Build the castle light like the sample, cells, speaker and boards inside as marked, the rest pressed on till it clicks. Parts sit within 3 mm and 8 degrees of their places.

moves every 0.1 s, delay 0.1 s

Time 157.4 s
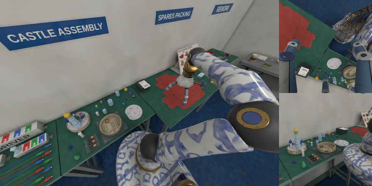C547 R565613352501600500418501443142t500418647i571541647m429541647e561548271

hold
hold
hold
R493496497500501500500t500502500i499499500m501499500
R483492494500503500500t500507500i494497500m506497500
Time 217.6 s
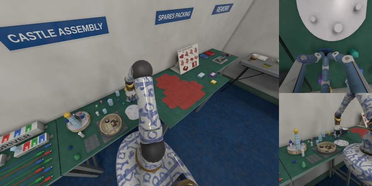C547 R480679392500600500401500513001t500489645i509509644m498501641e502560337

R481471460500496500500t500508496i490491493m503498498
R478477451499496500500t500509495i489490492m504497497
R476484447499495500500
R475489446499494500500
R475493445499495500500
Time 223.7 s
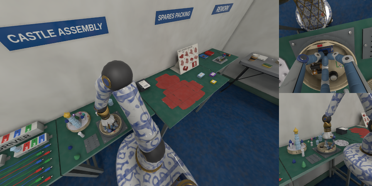C547 R447677323507599490401508510001t500488645i508509644m498500641e482546310

R503505499
R501505501
R500505501
R499505499
R499505498
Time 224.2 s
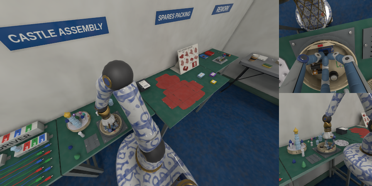C547 R447677324507599490401508510001t500488645i508509644m498501641e482547311

hold
hold
R500500499
R500494499
R500490500503500501500
R501487501505500503500t500507497i490490493m502498499
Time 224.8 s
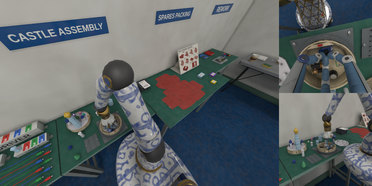C547 R447676323507599490401508510000t500491644i510509646m499501640e483546309

R501487501506500505500t500505498i492492494m499500500
R500489500507500505500
R499493500505500503500
R500497500m500499501
hold
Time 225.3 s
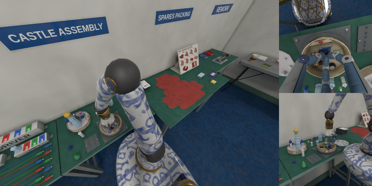C547 R447670324500600500401500511001t500490645i510509646m498502640e488541302

Ri492491494m501498500
hold
Ri492492495m500499500
hold
Rt500505497i493493495m499499500
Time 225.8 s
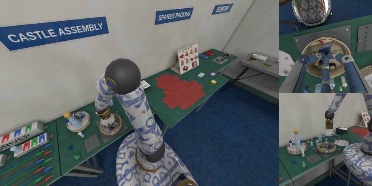C547 R447670324500600500401500511001t500490645i510509646m499502641e488541301

R500499501t500504498i494493496m498500501
R502492504500499501500
R504484510500499502500
R509483523500500503500t500505498i493493495m500499500
R513487535500500504500
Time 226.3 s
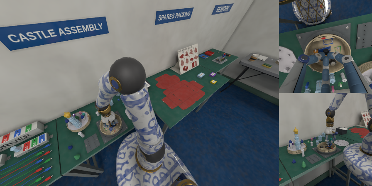C547 R448666327498600500401498510002t500490645i510509646m498503641e492539300

R514491541501500505500t500506498i492492495m501498500
R515494542501501505500i492493495
R515497543501501505500t500505498i493493496m499499501
R515499543501500506500t500503498i495494496m497500501
R515500542501500506500t500502499i497495498m496501502
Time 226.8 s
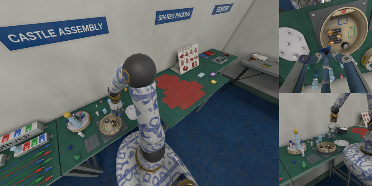C547 R456662350488599501401488511001t500490646i510509646m498502642e499539306

R514501542501500506500t500501499i498496498m495502502
R514503543501500506500t500501500i499497499m495502503
R514504543502500506500i499498499m496501502
R513505542502500507500i497498498m498500501
R513507542501500507500i497498498
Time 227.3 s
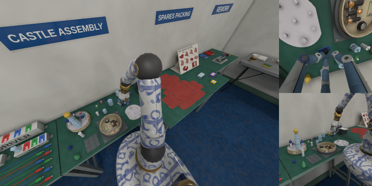C547 R464663374476597502403476510006t500490646i511508647m493504645e507545320

R512509542501500506500i498498499m499501501
R510512541502500505500t500499500i499498499
R507516539502501505500i499499499m498501501
R505520536501501505500
R501521525
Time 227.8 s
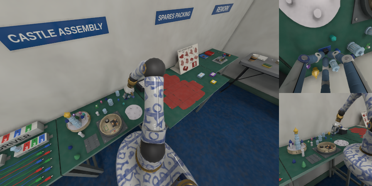C547 R469670397466594503406466510008t500488646i511508646m491505646e515557336

R497519513501500502500t500503499i497498499m502499499
R496515504t500505497i494497497m504498497
R499512501t500505498m505497497
R500509499i494496497
R500506499t500504499i494493496m504498499
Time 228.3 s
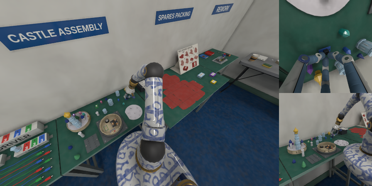C547 R469680402464593504407464509004t500491645i510509646m494503644e516567344

R500503500t500504498m503498498
Rt500503498i495493496m502499499
Rt500502499i497495497m499500500
Rt500501500i498495498m498501501
Rt500501500i498496498
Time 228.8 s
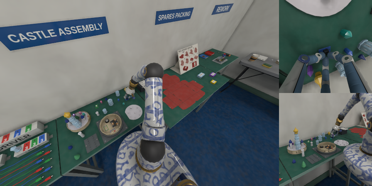C547 R469681402464593504407463509004t500490645i510509646m494504644e516567344

Rt500498500i500497499m496502501
Rt500494501i503500500m493504502
Rt500491501i506502500m490505502
Rt500492501
Rm495503501
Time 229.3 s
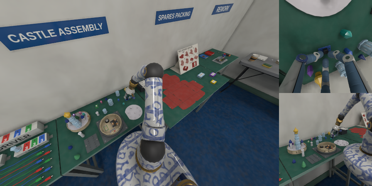C547 R469681402464593504407464509017t500483647i514509646m486508646e516567344

hold
hold
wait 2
R504490499t500497500i503501500m497502500
R508478499
R514463498
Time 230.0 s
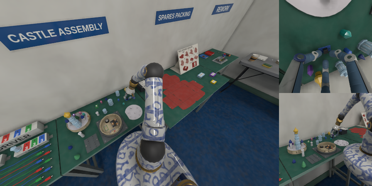C547 R470679402464593504407464509025t500479647i517510646m483510647e517566343

R515456498499500498500
R500471499498497487500
R482491502498495475500
R476504503498496475500
R483509502499497481500
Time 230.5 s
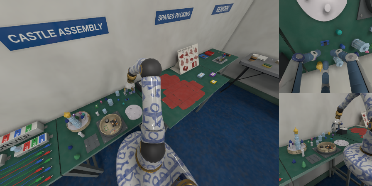C547 R471664402482598501402482506030t500477647i520511646m480512647e507558336

R492507501500498489500
hold
hold
hold
hold
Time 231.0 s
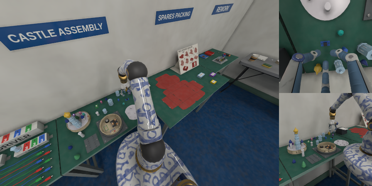C547 R467666402500600500400500504030t500477647i520511646m480512647e496562338

R500506499500499500500
R500513499500498500500
R500519499500496500500
R501523498499495500500
R501523499500496500500
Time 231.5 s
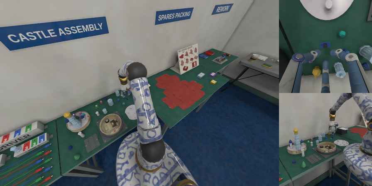C547 R467672402500600500400500500030t500477647i520511646m480512647e496564340

R500521499500497500500
R500515500
R500509500
R500504500
hold
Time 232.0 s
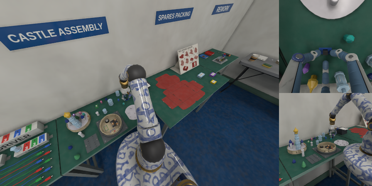C547 R467681402500600499400500496030t500477647i520511646m480512647e495569343

hold
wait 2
R501500500t500506500i496498500m505497500
R501501500i491495500m509494500
Rt500506500m504497500
Rt500506500i496498500m505497500
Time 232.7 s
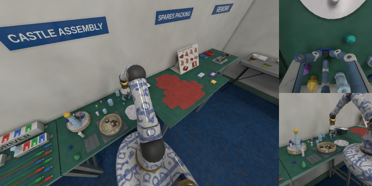C547 R467682402500600499400500496019t500482647i515509647m485509647e495569343

Rt500502499i499499499m502499499
Rt500506497i494496496m508495496
Rt500510494i487491492m513492492
R500498500t500512494i485490491m515492491
R500490500m510494494
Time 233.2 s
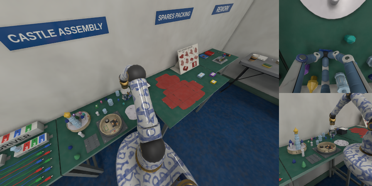C547 R468682402500600499400500496007t500486646i510509645m494503643e495569343

R499481497t500511495i488489492m507496496
R496472485t500507497i493491495m502499499
R493468472500499500500
R490473459t500508496i493490495m504499498
R487481450500499500500t500510495i491489494m506498497
